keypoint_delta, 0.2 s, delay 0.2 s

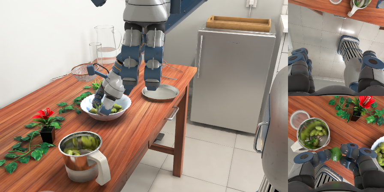R -122 361 675, -50 86 -13, -16 6 99, 16, tips 0 -21 108, 16 17 109, -16 19 110. L 6 127 401, -1 100 0, 14 0 99, 115, tips 0 72 116, 15 -71 117, -15 -71 117. Camera 512, 0 43 90, 100 0 0

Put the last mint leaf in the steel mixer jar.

R469522420486492512481483478t500503498i499499500m503497497 L500500500
